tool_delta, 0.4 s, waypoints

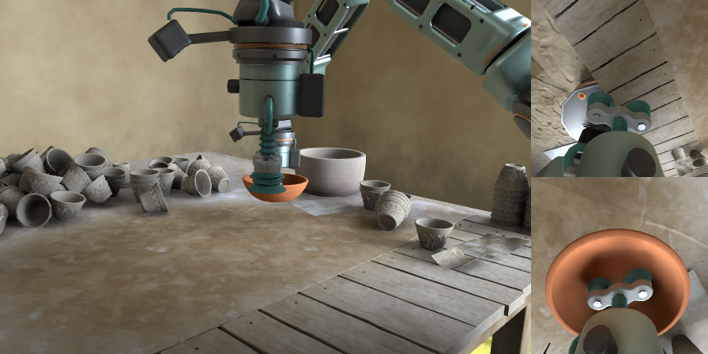R 26 271 1050, -1 100 0, 0 0 100, 0. L 4 107 456, 0 100 0, 0 0 100, 40. Camera 323, 0 22 98, 100 -2 0

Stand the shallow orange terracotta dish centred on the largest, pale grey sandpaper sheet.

R419568504501500500500 L500500500
